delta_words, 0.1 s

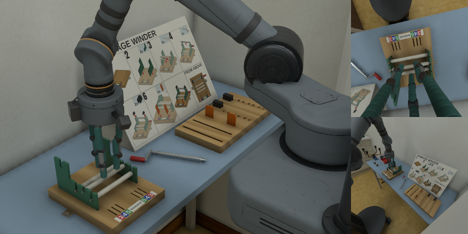R -163 670 944, 0 100 0, -13 0 -99, 34. Base. Camera 766, 0 49 87, 100 0 0

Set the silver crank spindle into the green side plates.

R right 20 up 10 away 22 ccw 7 open 5 B500500500
